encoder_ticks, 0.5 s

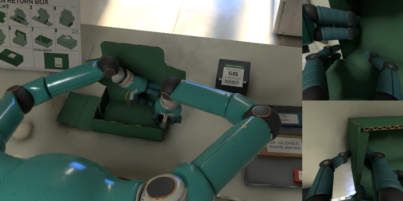R joints 100 61 -80 106 77 -65 -22, 536 -117 29, 19 16 -97, -6 99 15, 3, tips 0 -10 144, 12 10 147, -12 10 145. L joints 88 36 -53 86 76 -60 -32, 586 -78 75, 18 -62 -77, 9 79 -61, 59, tips 0 39 145, 12 -37 146, -12 -37 146. Torso joints 380. Base. Camera -245 -333 1061, 63 21 -75, 25 -97 -6
3188,2740,1137,3254,2927,1306,1801,3,0,-10,144,12,10,147,-12,10,145,3049,2459,1448,3021,2918,1365,1682,59,0,39,145,12,-37,146,-12,-37,146,380,0,0,2048

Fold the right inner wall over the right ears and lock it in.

3188,2741,1137,3254,2927,1307,1800,0,0,13,132,12,-7,138,-12,-16,129,3027,2456,1444,3012,2912,1385,1663,49,0,39,145,12,-37,146,-12,-38,146,380,0,0,2048
